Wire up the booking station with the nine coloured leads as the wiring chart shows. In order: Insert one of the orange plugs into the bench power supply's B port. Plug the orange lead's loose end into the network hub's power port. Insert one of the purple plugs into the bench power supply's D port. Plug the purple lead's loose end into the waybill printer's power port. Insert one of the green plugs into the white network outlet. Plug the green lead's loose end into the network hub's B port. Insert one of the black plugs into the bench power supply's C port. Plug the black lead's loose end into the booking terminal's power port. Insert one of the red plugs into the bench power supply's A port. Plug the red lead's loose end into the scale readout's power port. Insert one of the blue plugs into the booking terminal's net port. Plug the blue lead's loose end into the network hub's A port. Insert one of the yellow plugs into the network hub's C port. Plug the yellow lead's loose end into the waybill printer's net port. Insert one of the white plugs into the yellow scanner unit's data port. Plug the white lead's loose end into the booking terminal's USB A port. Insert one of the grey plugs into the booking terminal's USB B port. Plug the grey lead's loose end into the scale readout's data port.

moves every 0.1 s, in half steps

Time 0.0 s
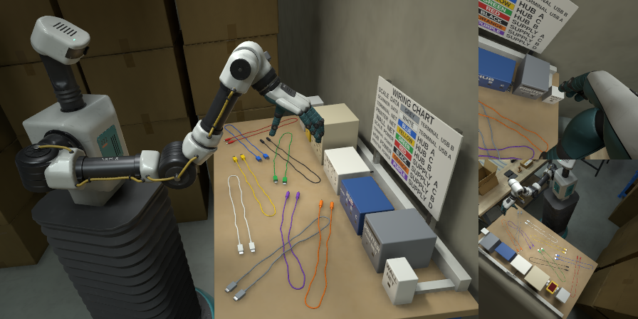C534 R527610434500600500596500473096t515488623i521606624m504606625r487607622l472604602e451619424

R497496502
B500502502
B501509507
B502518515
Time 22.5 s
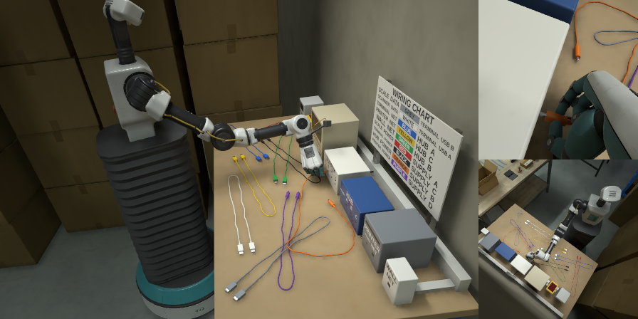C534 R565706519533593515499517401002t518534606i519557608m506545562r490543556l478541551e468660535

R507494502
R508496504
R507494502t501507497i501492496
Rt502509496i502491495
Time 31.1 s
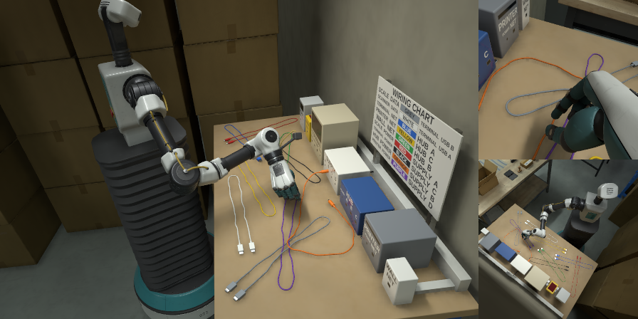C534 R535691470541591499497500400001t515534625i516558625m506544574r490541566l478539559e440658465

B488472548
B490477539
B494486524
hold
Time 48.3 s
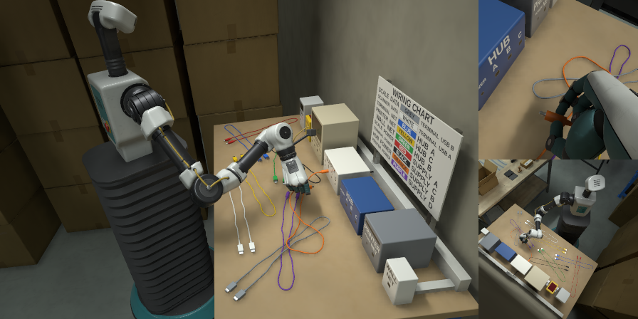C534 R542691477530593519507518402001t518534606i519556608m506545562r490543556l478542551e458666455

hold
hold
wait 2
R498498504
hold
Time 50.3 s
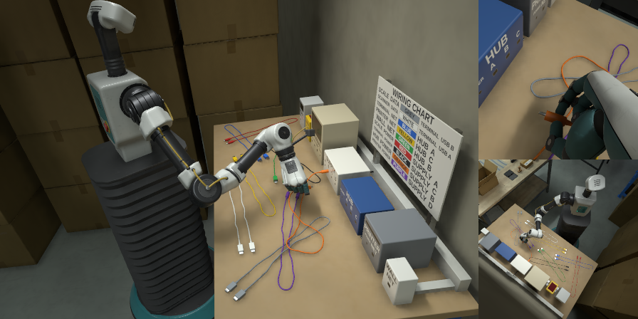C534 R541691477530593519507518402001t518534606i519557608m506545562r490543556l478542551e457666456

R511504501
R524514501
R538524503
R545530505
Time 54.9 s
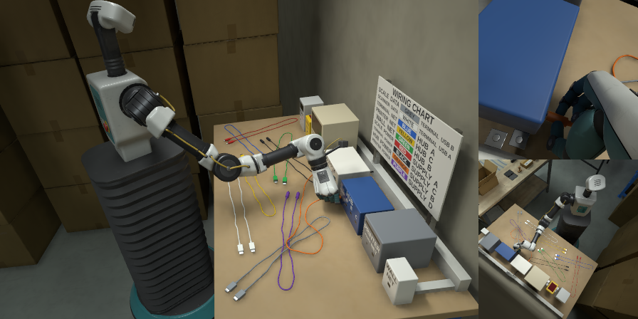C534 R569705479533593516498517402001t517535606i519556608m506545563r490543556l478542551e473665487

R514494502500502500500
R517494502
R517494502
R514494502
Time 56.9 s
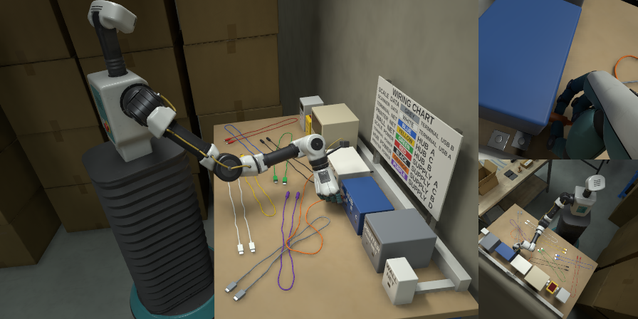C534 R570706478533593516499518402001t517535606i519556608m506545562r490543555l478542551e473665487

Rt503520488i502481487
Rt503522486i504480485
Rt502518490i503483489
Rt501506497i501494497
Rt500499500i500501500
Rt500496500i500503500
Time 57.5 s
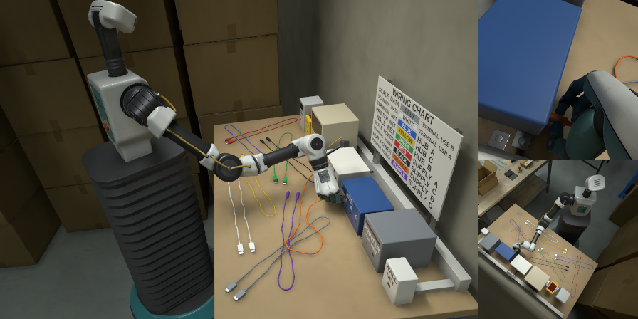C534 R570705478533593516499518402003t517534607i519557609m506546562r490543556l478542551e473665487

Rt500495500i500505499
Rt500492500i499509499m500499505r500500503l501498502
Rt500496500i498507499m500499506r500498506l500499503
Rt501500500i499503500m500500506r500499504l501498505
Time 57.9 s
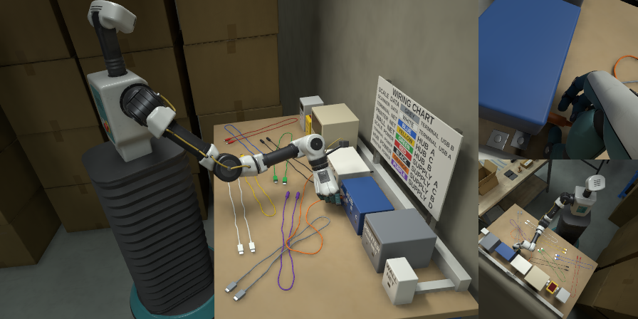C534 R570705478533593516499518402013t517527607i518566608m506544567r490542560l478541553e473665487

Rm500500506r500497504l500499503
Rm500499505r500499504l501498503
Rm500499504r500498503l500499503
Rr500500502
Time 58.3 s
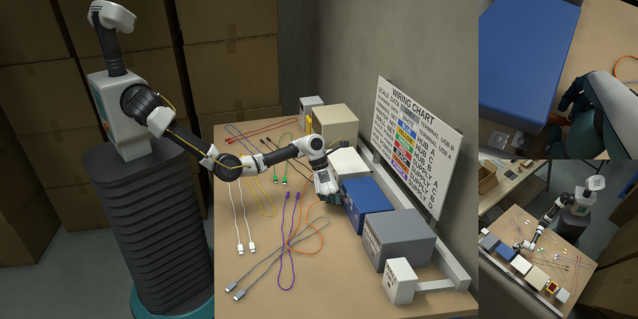C534 R570705478533593516499518402010t518529607i518565608m506544573r490540564l479539558e473665487

Rm500500501r500500502l500500502
Rm500500501
R494486499t500499500i500501500
R487468500
R476452501500494500500
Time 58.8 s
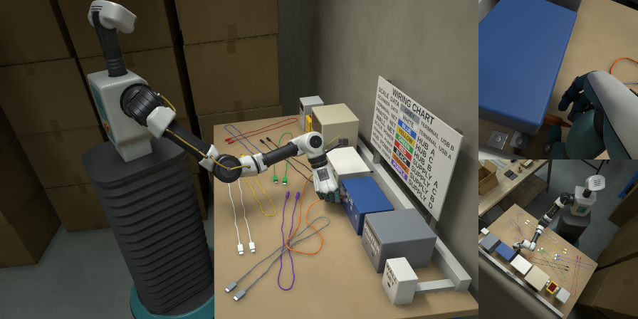C534 R569702478533593516499518402011t518528606i518566608m506544574r490540566l479539559e473665485

R461446505497484500500
R453456512494470499500
R455474520494456499500
R463490527493448498500
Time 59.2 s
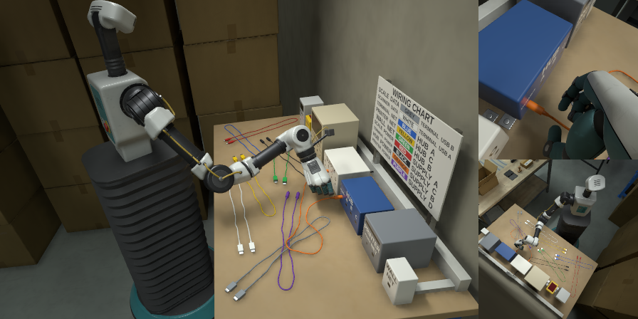C534 R560695481530593520522514403011t518528607i518566608m506544574r490540566l479539559e466669475

R468498528495444497500
R471502528495444497500
R471502528495444497500
R471502528495446494500
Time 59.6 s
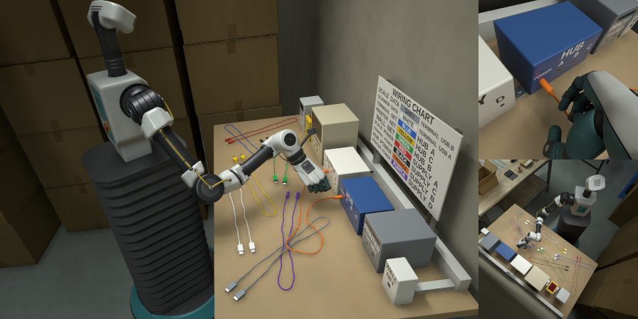C534 R554696487523594526557509419011t518528607i518566608m506544574r490540566l479539559e458670463

R471500528497446492500
R471502528498446494500
R471502528498444494500
R473502527498448494500
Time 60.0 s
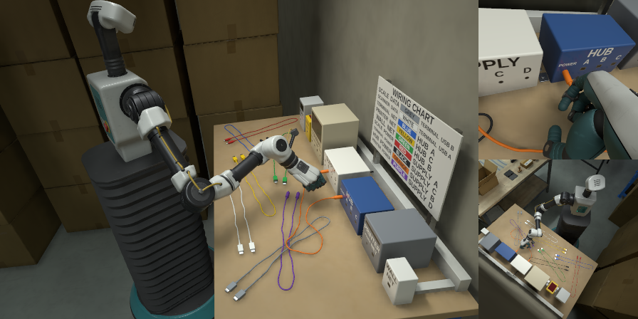C534 R549697493516594531584504446011t518528607i518566608m506544574r490540566l479539559e452665450

R474500526498452494500
R479500522499460496500
R484500518499468496500
R489498512500480497500
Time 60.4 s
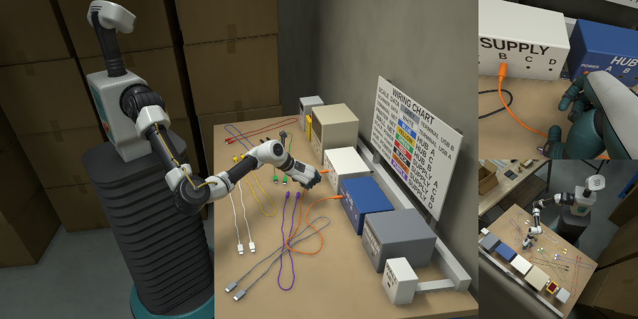C534 R544698497511594534595500470011t518528607i518566608m506544574r490540566l479539559e450657440

R495498507
hold
hold
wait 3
R501496502
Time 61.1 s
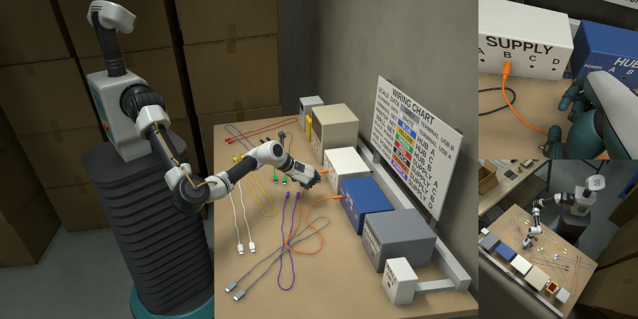C534 R544698497510593534596500471011t518528607i518566608m506544574r490540566l479539559e450656439

R502496503
hold
hold
hold
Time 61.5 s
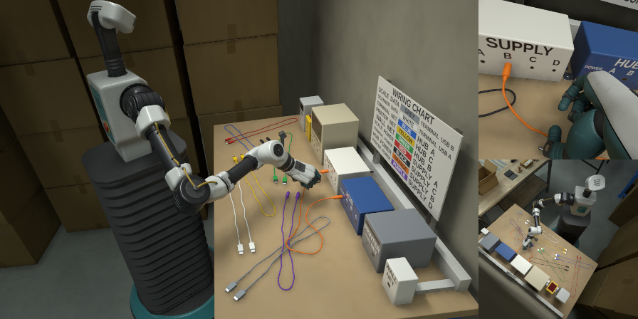C534 R545698497510593534596500471011t518528607i518566608m506544574r490540566l479539559e450656440

R498498501 B496500500
B483502500
B469504499
B462504499
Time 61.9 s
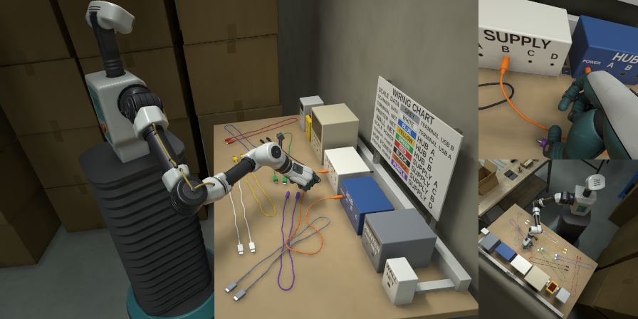C534 R540699495509593534596501471011t518528607i518566608m506544574r490540566l479539559e444656436

B465504499
B478502499
hold
hold
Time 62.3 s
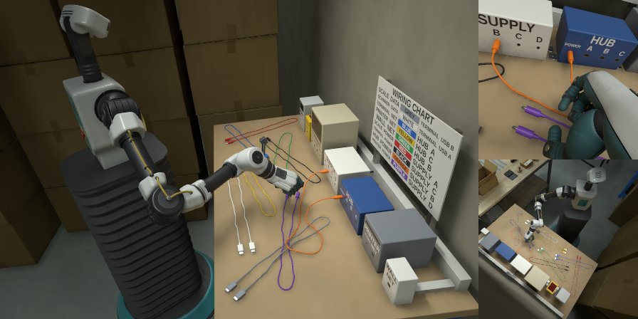C534 R528697488511593535596500471011t518528607i518566608m506544574r490540566l479539559e435657432

hold
hold
hold
hold
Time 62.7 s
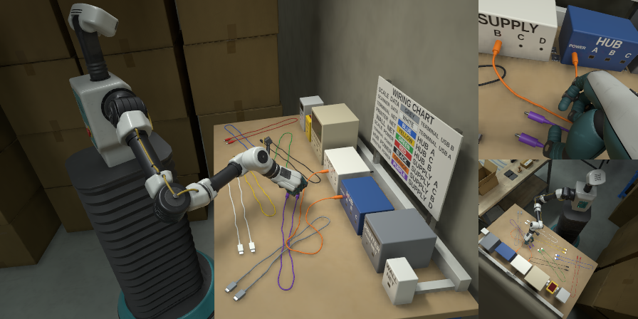C534 R531698489510593534596500471011t518528607i518566608m506544574r490540566l479539559e435656432

hold
hold
hold
R511506504
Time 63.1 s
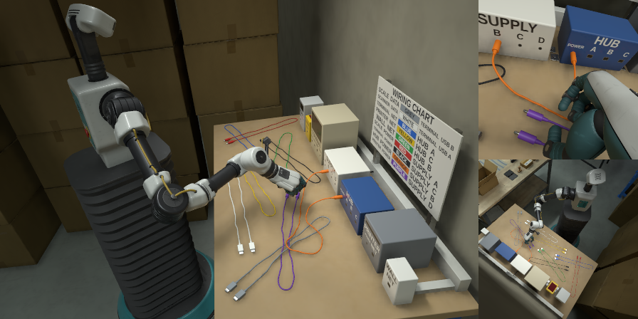C534 R530698489510593534596500471011t518528607i518566608m506544574r490540566l479539559e435656432

R519514505
R523518507
R521514507
R512508506
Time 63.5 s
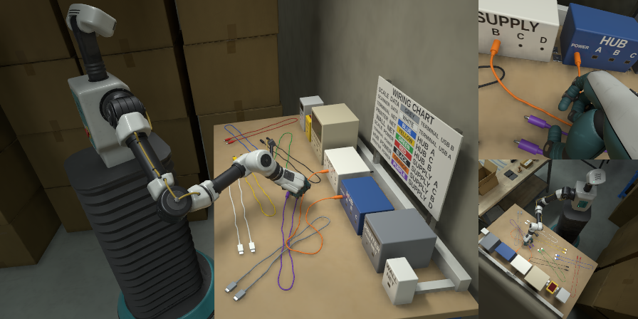C534 R535701490510593534596500471011t518528607i518566608m506544574r490540566l479539559e436663439

hold
R500498500499498498500
hold
R498496501500500500500
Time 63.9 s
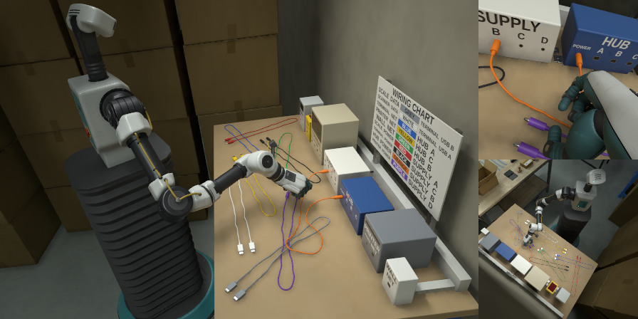C534 R535702490510593534596500472011t518528607i518566608m506544574r490540566l479539559e436664440

R499504506
R503516513
R505532519
R507542525
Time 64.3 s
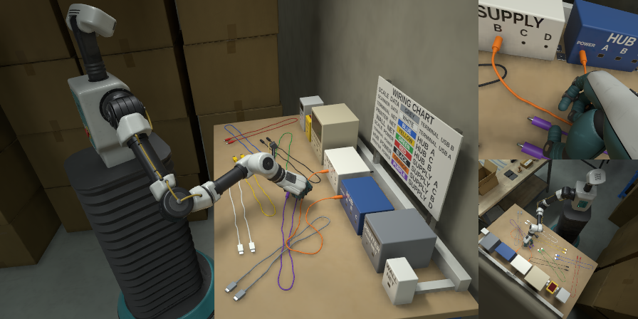C534 R536705492510593534596500472011t518528607i518566608m506544574r490540566l479539559e435668445

R507542522500502500500
R506530513
R505516503
R509508498
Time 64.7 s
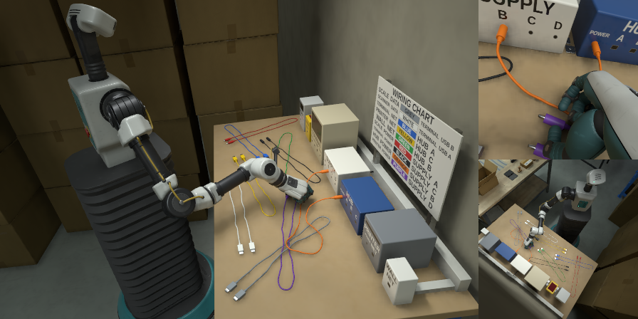C534 R538712495510593534596500471012t518528607i518566608m506544574r490540566l479539559e435674452

R510508497t499500500
R512510496
R510512497
R506514498t498499500
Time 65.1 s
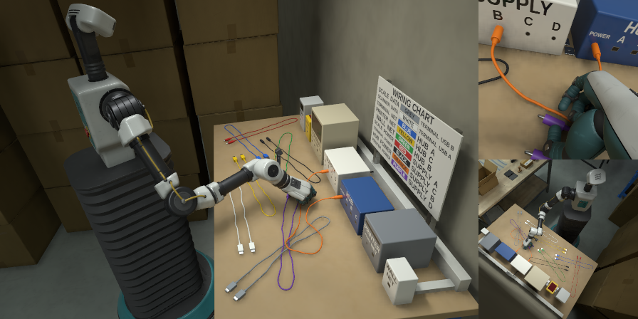C534 R540714494509593535596501471011t518529606i518566608m506544574r490540566l479539559e436673454

R503508500
hold
Ri499501500
hold
hold
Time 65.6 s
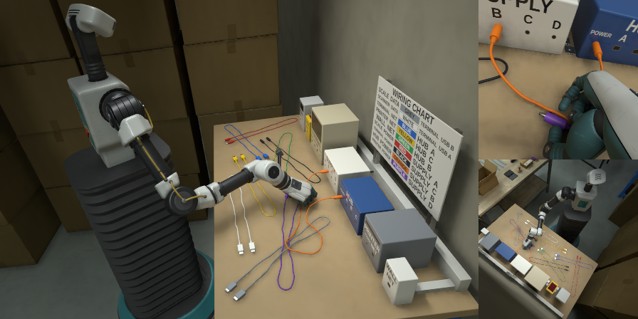C534 R541714494510593534596500471012t517528606i517566607m506544574r490540566l479539559e436674455

Rt500504501i500496501
hold
Ri500495500
Rt500503500i501495500
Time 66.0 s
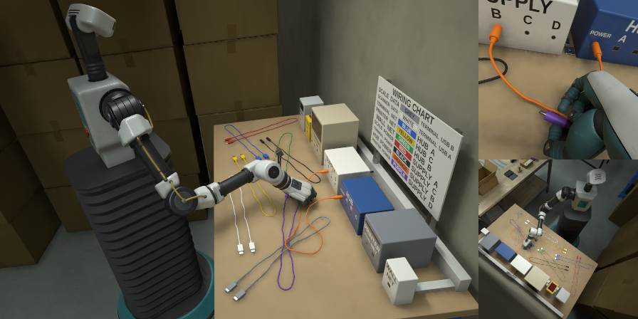C534 R541714493510593534596500471008t518530606i518563608m506544574r490540566l479539559e436674455

R498504501i501495500
Rt499499500i500495500
Rt499498500i500495500
Ri500495500
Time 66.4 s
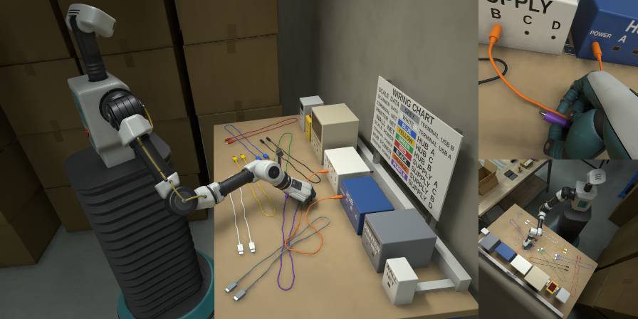C534 R541714493510593534596500471006t518530606i518558608m507544574r490540566l479539559e436674455

Ri500495500
Ri501495500
Ri500500501
R496504501500500500500t500505499i501496498m500500499r500500499
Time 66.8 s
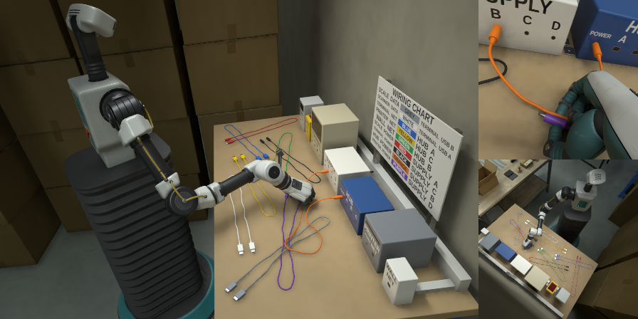C534 R541714493511593534596500471005t518529606i519554608m507544574r490540566l479539559e437674455

Rt500510497i501493495m500500497r500500497l501501498
Rt501513495i502489493
Rm500500497r500500497l501500497
Rt500511495i502488494m500500497r500500497l500500498
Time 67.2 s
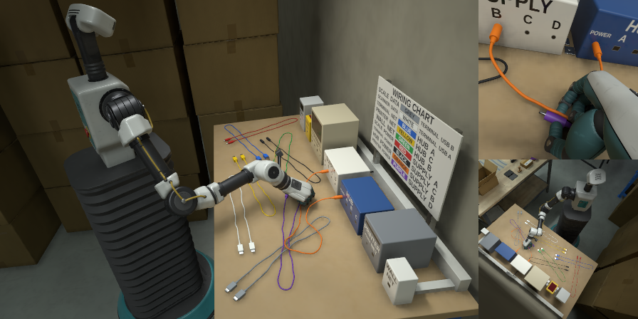C534 R541714493511593534596500471001t519533606i519554607m507544571r490540563l479540557e436674455

Rm500500497l500500498
Ri502487493m500500497r500500497l500500498
hold
R498502501t501511494m500500497r500501497l500501498
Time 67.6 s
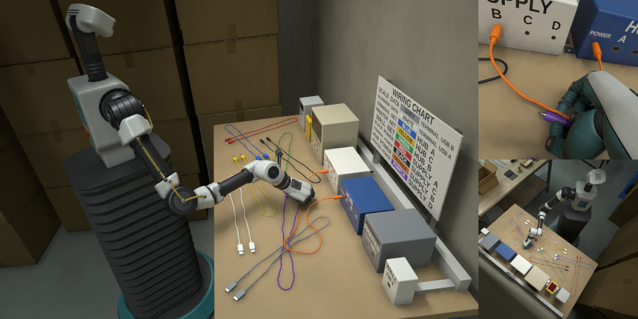C534 R541714494511593534596499471001t518534606i519555608m507544567r490540560l479539554e436674455

R498490501
R498476501t501511494m500500497r500501498l500501498
R496450501t501509495i503488493m500501497r500501498l500501498
R486430501t500506497i502491495
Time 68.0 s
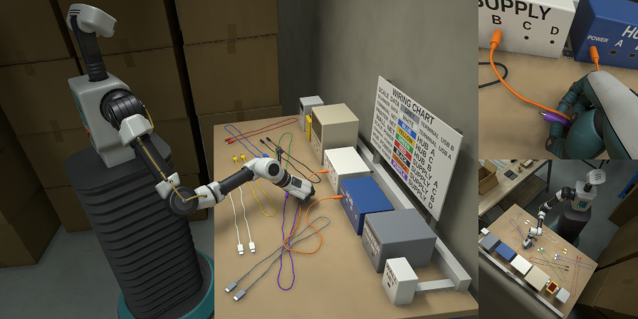C534 R541710493510593534596500471001t518534606i519555609m507544564r490541557l478541552e437672452

R469422499t500505497i502492496r499501499l500501499
R455426498i502491496r499501499
R453442496t500507496i501490494r499502499
R462458500t500508496i501488493
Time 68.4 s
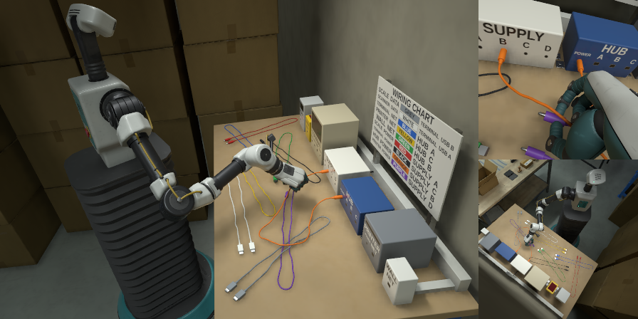C534 R534696493511593534596499471001t518534607i519555609m507545563r490542556l478542551e437663440

R478478502t501509495i503487492r500501500
R491490502t501508496i502488494
Rt501505497i501491495
hold
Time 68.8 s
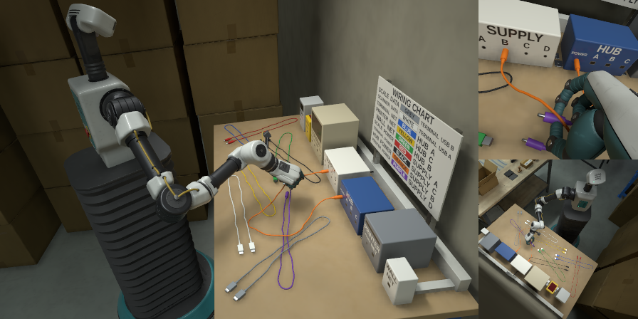C534 R531694493511593534596500471001t517533607i522555610m507545563r490543556l478542551e436659435

hold
B501501500
B508507500
B519516500
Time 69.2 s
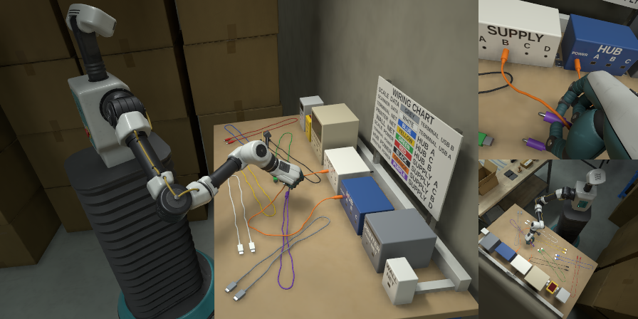C534 R531694493511593535596500471001t518533607i519555609m507545563r490543556l478542551e437659437

B530526500
B538533500
B544538500
B546539500
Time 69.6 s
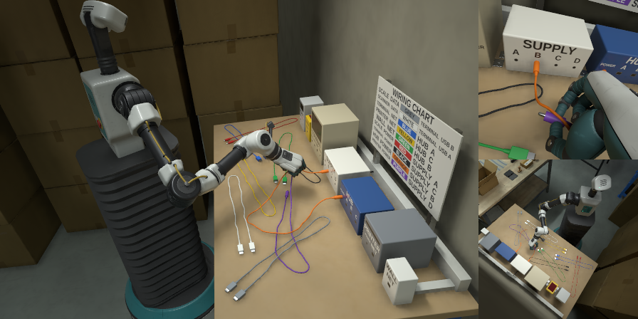C534 R536693514511593534596500471001t518533607i519555609m507545563r490543556l478542551e442660457

B544537501
B538533501
B531526500
B521518500
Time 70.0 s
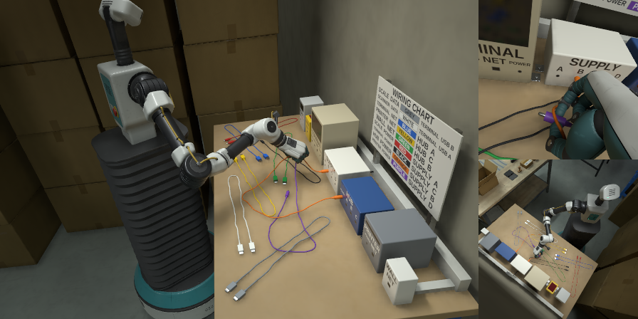C534 R543694535510593534596500471001t518533607i519555610m507545563r490543556l478542551e448659476

B510508500
Rt501507496i502490494
Rt501508495i502488493
Rt501509495
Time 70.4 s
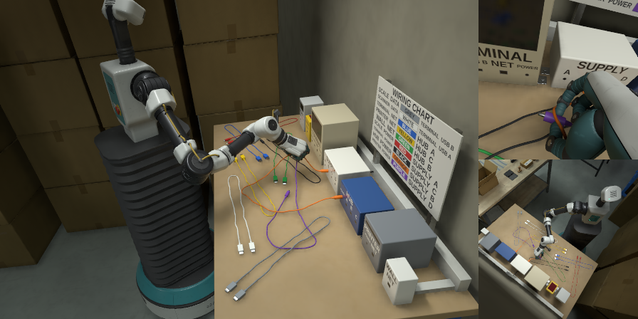C534 R543694536510593535596500471001t518534607i520555610m507545563r490543556l478542551e449658479

Rt500506497i500490495
R500496510i500491495
hold
hold
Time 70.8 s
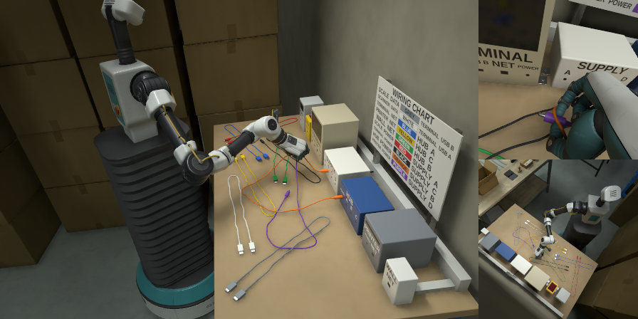C534 R544694537510593534596500471001t517534607i519555610m507545563r490543556l478542551e449659480

Rt501507496i501489494
Rt501508496i501488493
Rt501506497i502491495
R498496501500502500500
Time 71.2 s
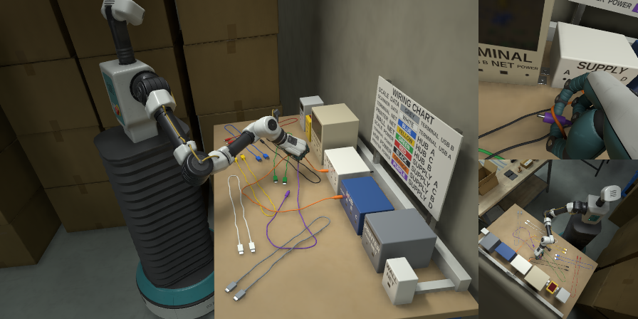C534 R543694537510593534596500471001t517533607i523555610m507545563r490543556l478542551e449659480

R499498493500510500500t501507496i498490494
R502500480500518503500t501506497i499491495
R505502468499530506500
R506502457499540506500
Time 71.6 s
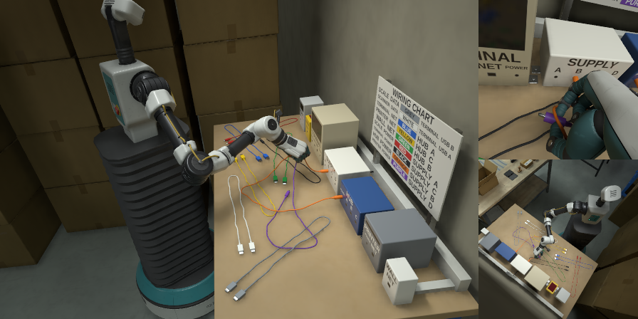C534 R544694533513593533591502460001t517533607i518555610m507545563r490543556l478542551e449659480

R509504450502548506500
R509504444502550506500
R509504444503552508500t501507496i502490494
R509504444503552508500t501506496i502491494
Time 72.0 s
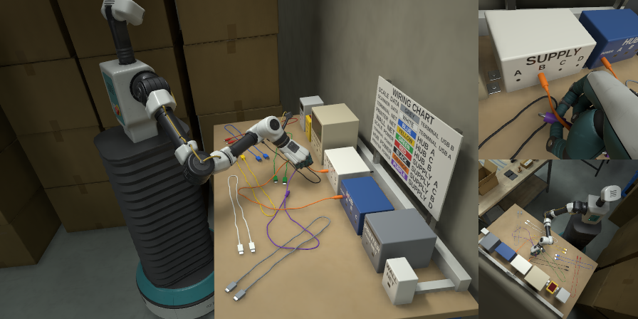C534 R546695523519594530575506435001t517533607i518555610m507545563r490543556l478542551e450660481

R509504444503552508500t501507496i502490494
R510504441503552508500t501506497i502491495
R511504443505552506500t501507496i502490494
R511504443504552505500t501506497i502491495
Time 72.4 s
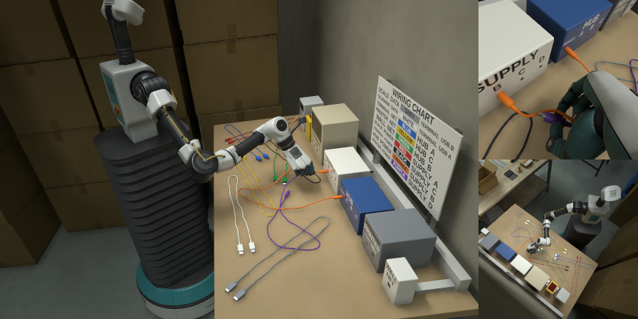C534 R549697510525594525542513410001t517533607i519555610m507545563r490543556l478542551e454661485

R509504447504548505500
R507504451505542503500
R507502461504534502500
R506498472501524502500
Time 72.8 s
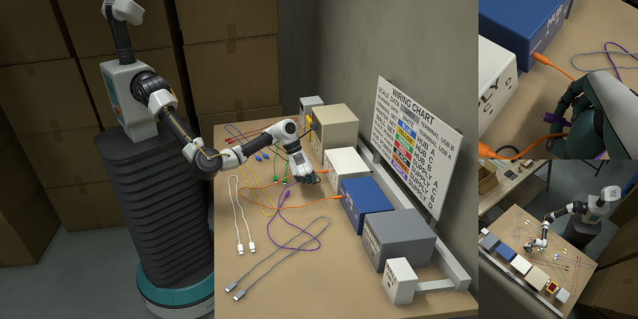C534 R551699499529593520513517402001t517533607i519555610m507545563r490543556l478542551e457660487

R502498486500514500500
hold
hold
hold
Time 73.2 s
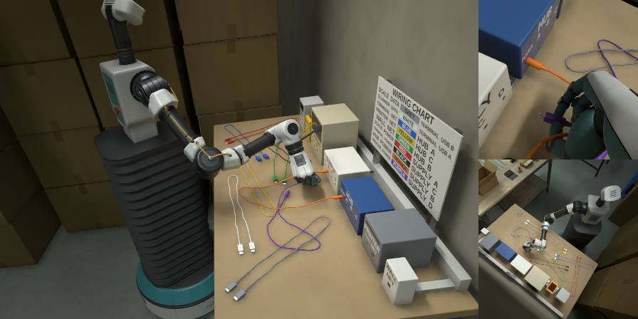C534 R552699498530594518507517402001t517533607i519555610m507545563r490543556l478542551e458661489

hold
R514506499500504500500
R532516498502506499500
R547526501502510496500
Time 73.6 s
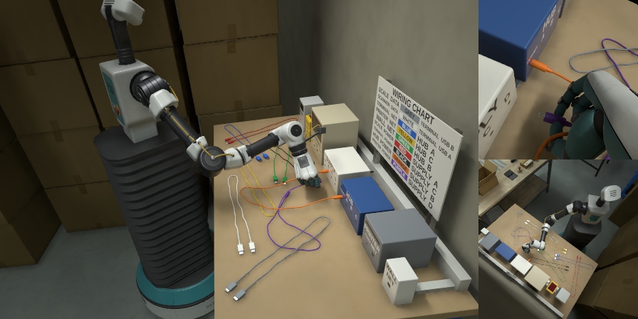C534 R556701497531593518504518402001t517533607i519555610m507545563r490543556l478542551e460662493

R551526500499510496500t501508496i501490494
R542522502t501509495i501489493
R528512503499502498500t501510494i502488492
R511504501t501511494i501486492
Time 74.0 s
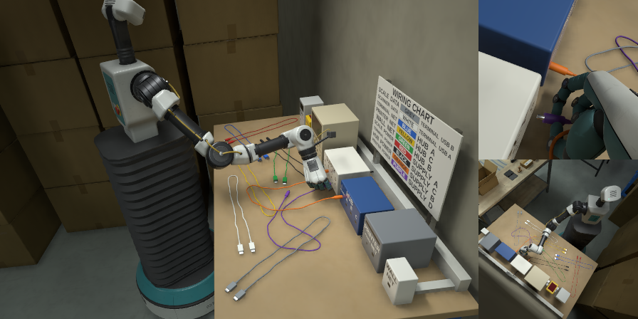C534 R564706497533593517501517402001t516533607i522554609m507545563r490543556l478542551e466664505

Rt502510494i498489493
Rt502506497i499492496
hold
R498496501i502491495
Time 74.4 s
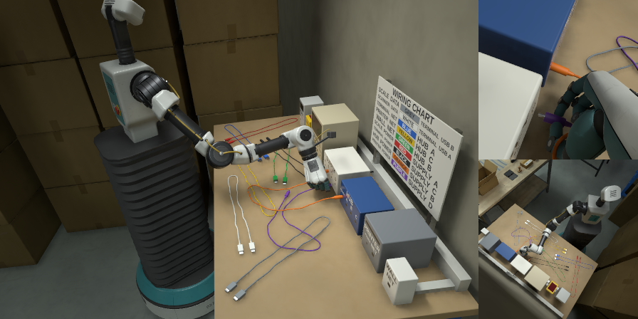C534 R564706497533593517501517401001t517533607i520555610m507545563r490543556l478542551e467664506

hold
hold
R500494500499506506500
R503494500499512508500
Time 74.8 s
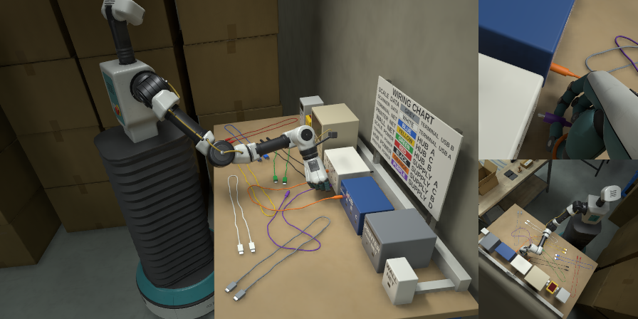C534 R565706497532594516498517401001t517533607i520555610m507545563r490543556l478542551e467664507

R507494502
R505496503500504503500
R506494501
R504494502
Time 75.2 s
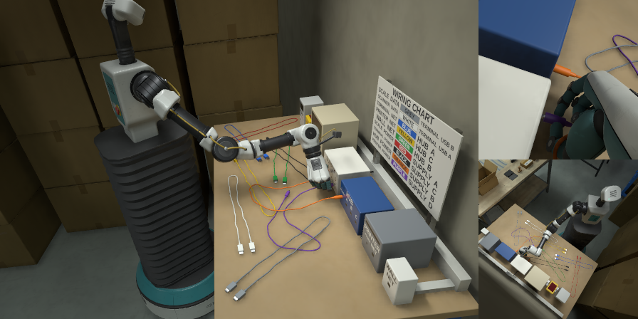C534 R566706497530594515495517402001t516533607i520555610m507545563r490543556l478542551e471662512

R506494501
R507494502t502508496i501490494
R507494502t502509495i501489493
Rt503510494i502488492
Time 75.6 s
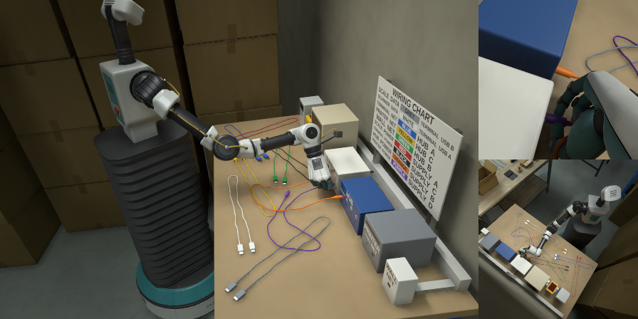C534 R567705497530594514495517402001t516533607i521554610m507545563r490543556l478542551e472661513

Rt503511494i502487492
Rt503512493i501486491
Rt503513493
Ri503485491
